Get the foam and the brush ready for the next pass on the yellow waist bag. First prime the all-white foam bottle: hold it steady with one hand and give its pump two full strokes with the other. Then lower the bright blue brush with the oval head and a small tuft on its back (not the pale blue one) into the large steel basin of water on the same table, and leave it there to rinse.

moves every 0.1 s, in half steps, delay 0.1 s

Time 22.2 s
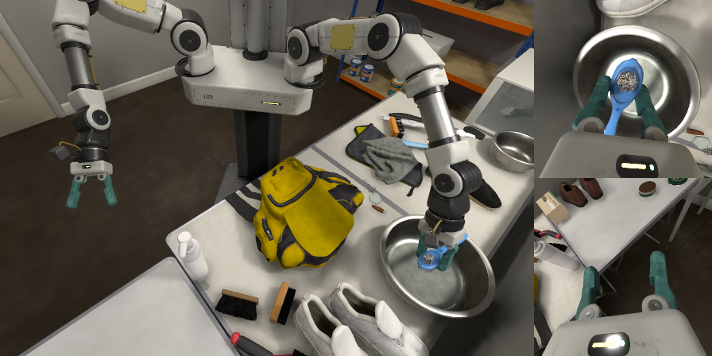C549 R404634339510553416401500488071e389556442 L596646314506591460449537577032e568561400

hold
L499518502
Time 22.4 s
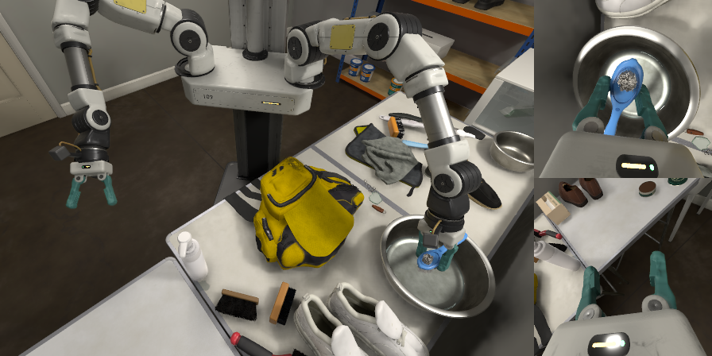C549 R404634339510553416401500488071e389555442 L596646314506591460449537577032e568561400

L499540502
L499562502
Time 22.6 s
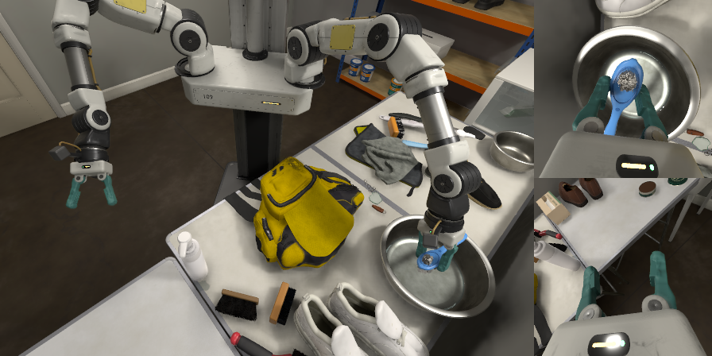C549 R404634339510553416401500488071e389556442 L596649314506592460449537578032e568564399

L499572502
L501566502
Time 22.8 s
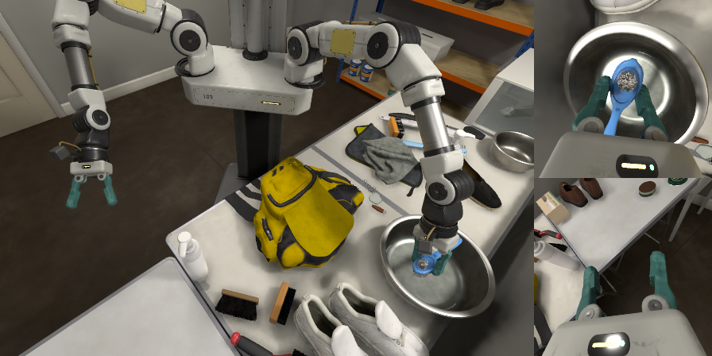C549 R404634339510553416401500488071e389555442 L596656314505592460449537578032e569569397

L501552504
L499538502
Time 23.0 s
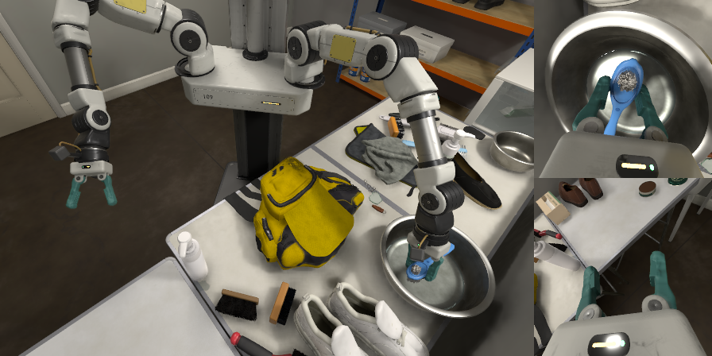C549 R404634339510553416401500488071e389555442 L596665314505592460449537578032e570573396

L499530502
L499528502
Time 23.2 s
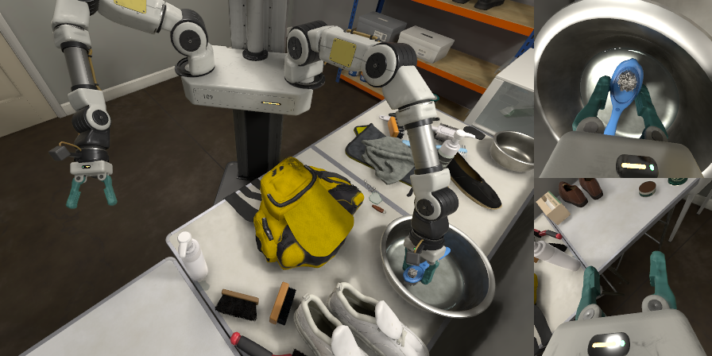C549 R404634339510553416401500488071e389555442 L596668314506592460449537578032e570576395

L499524502
L499512502
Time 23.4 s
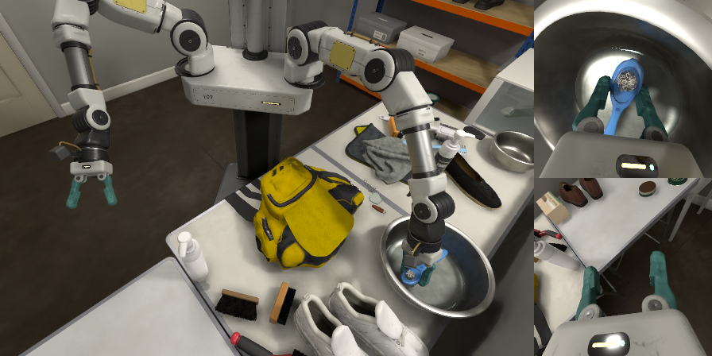C549 R404634339510553416401500488071e389555442 L596671314506591460449537578032e570578395

hold
hold
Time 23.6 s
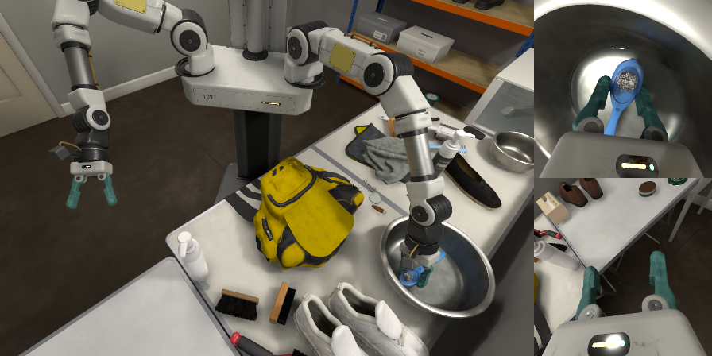C549 R404634339510553416401500488071e389555442 L596672314506591460449537578032e570579395

hold
hold
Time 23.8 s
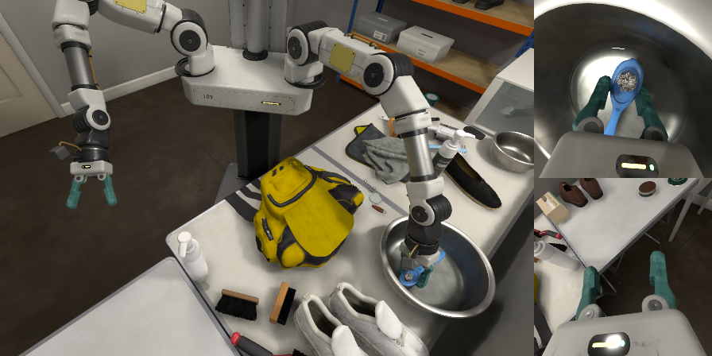C549 R404634339510553416401500488071e389555442 L596672314506591460449537578032e570579395

L499498502500500500516
hold
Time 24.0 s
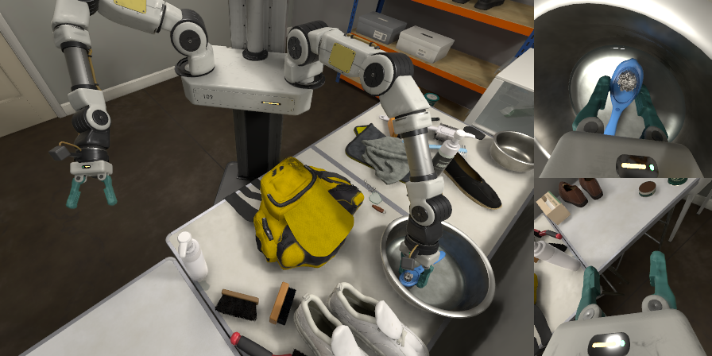C549 R404634339510553416401500488071e389555442 L596672314506591460449537578032e570579395

hold
hold
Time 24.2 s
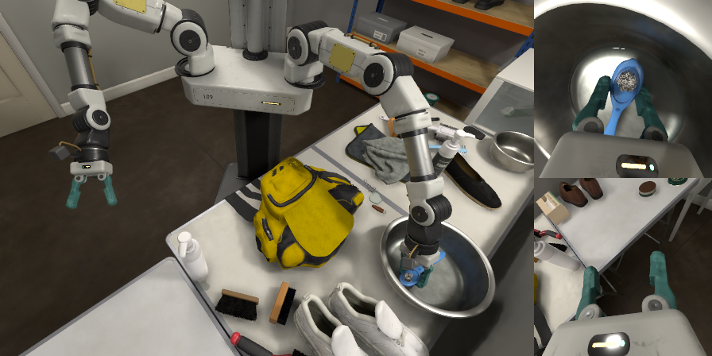C549 R404634339510553416401500488071e389555442 L596672314506592460449537578040e570579395

hold
hold
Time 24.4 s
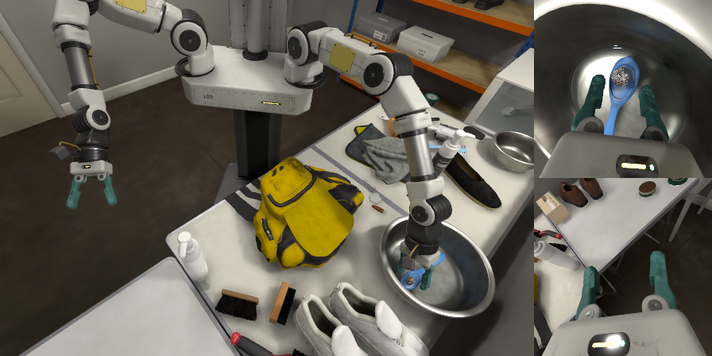C549 R404634339510553416401500488071e389555442 L596672314506592460449537578048e570579395

L498490506
L497472512
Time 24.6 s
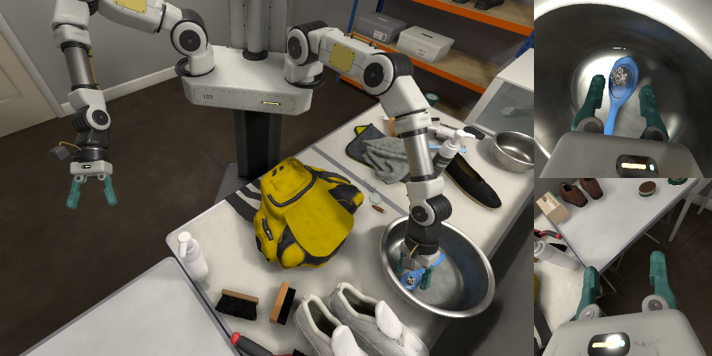C549 R404634339510553416401500488071e389556442 L596672314506592460449537578048e570578395

L497456518
L496444522
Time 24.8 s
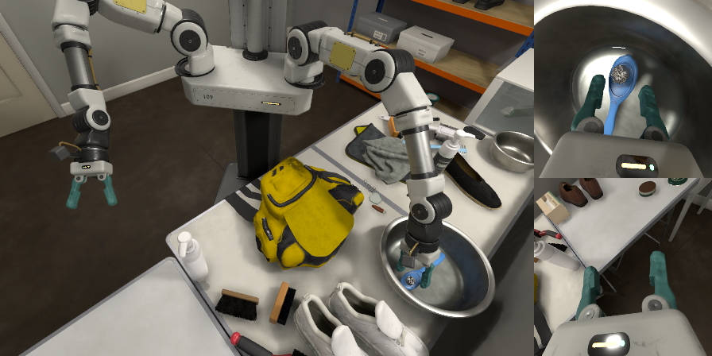C549 R404634339510553416401500488071e389556442 L596668316506591460449537577048e570573396

L493436525500500500524
L488430528
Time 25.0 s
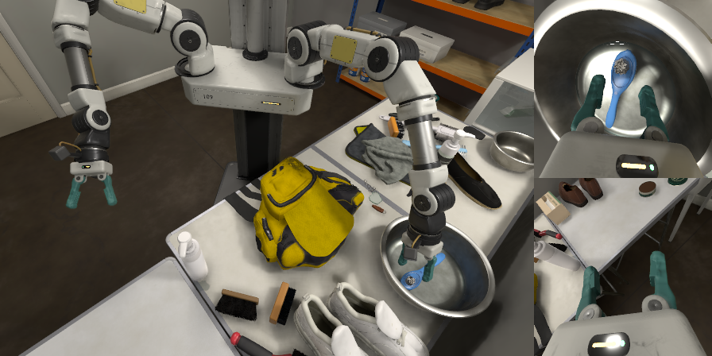C549 R404634339510553416401500488071e389556442 L596662318506591460449537577048e570566399

L485422533
L479414538
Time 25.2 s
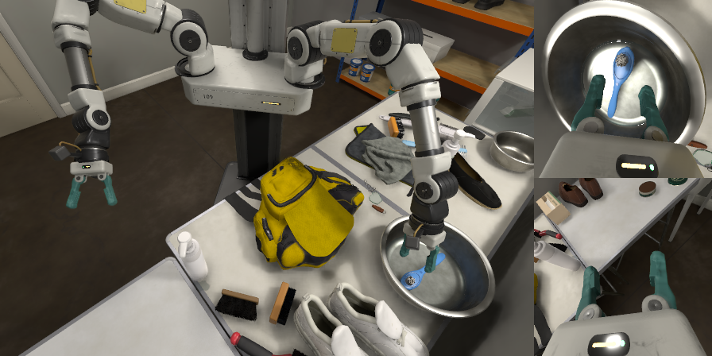C549 R404634339510553416401500488071e389556442 L594652322506591460449538577058e569557402

L477410539
L479412540
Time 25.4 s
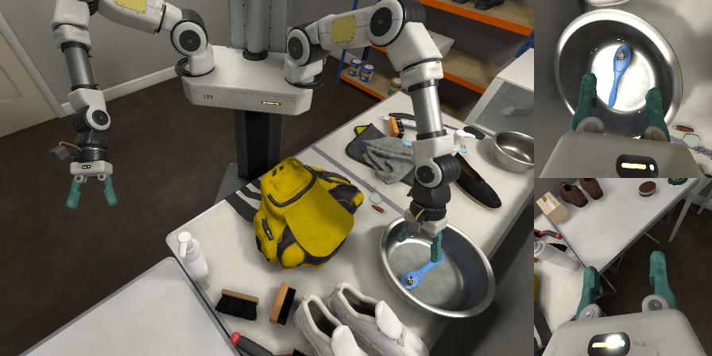C549 R404634339510553416401500488071e389556442 L591642326506591459449538577072e566548407

L483426533
L487446523
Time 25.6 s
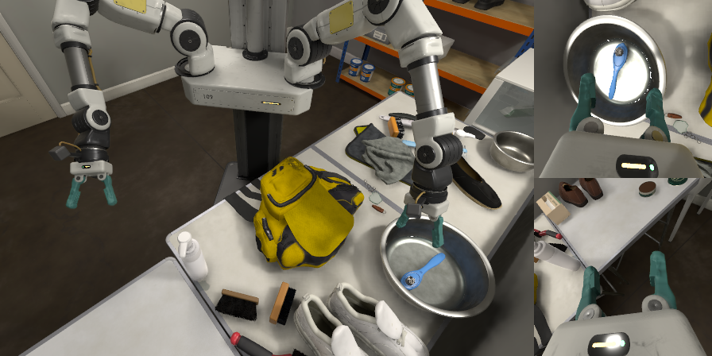C549 R404634339510553416401500488071e389556442 L590636329506591459449538577072e564542412

L492470514
L496486505
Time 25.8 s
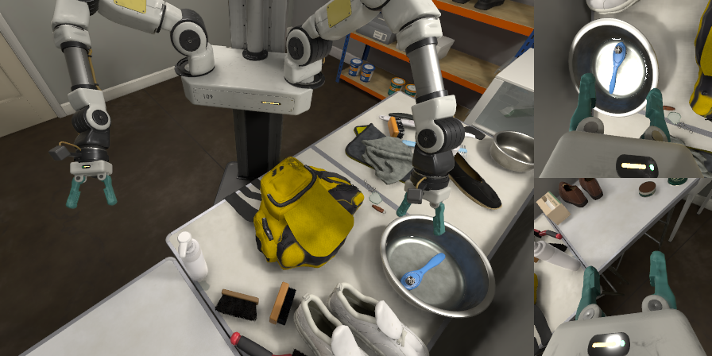C549 R404634339510553416401500488071e389556442 L588631331506591460449538577072e563540414

hold
hold
